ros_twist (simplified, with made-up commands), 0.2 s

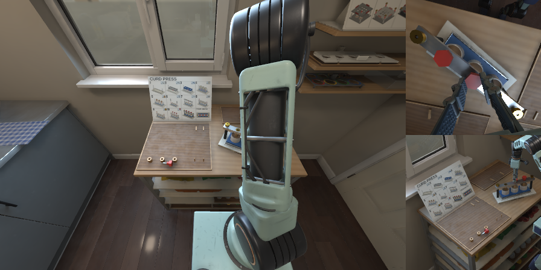R 482 -125 1044, 0 0 -100, -47 88 0, 30. Base. Camera -2 136 1561, 65 0 -76, 1 -100 0

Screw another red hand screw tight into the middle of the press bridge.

twist: {linear: {x: 0.000, y: 0.000, z: 0.000}, angular: {x: 0.00, y: 0.00, z: 0.00}}
gripper: {position: 0.046}
cmd_vel: {linear: {x: 0.000, y: 0.000}, angular: {z: 0.00}}
